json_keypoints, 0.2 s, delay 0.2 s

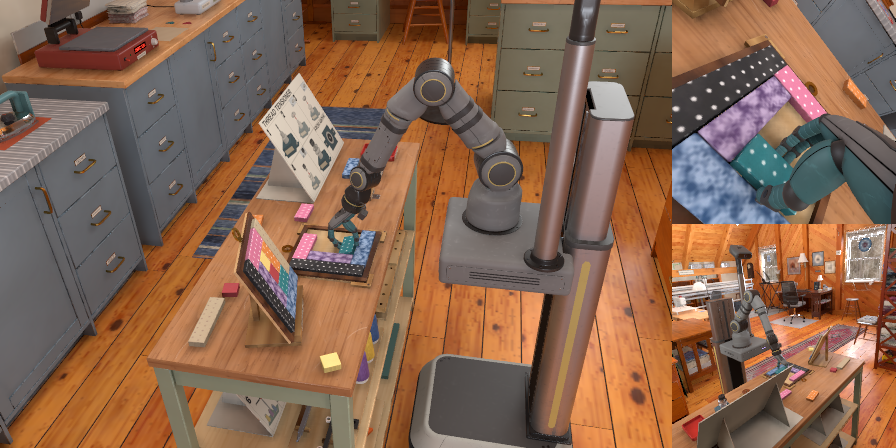R 440 22 807, -25 -2 -97, 97 0 -25, 36, tips 12 11 105, 18 60 106, 4 60 105. Base. Camera 103 1377 1796, 22 -81 -55, -97 -23 -5
{"arm": {"points": [469.5, 24.6, 923.0, 412.6, 22.3, 813.8, 466.6, 22.4, 799.9], "thumb": [12.1, 11.4, 104.6], "index": [17.7, 59.5, 105.5], "middle": [3.9, 60.0, 105.4]}, "base": [0.0, 0.0, 0.000]}

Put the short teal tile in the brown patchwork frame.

{"arm": {"points": [468.6, 24.6, 924.6, 408.5, 22.3, 816.1, 468.9, 22.4, 800.6], "thumb": [12.3, 8.2, 104.6], "index": [17.7, 63.0, 105.6], "middle": [3.9, 63.3, 105.5]}, "base": [0.0, -0.1, 0.000]}
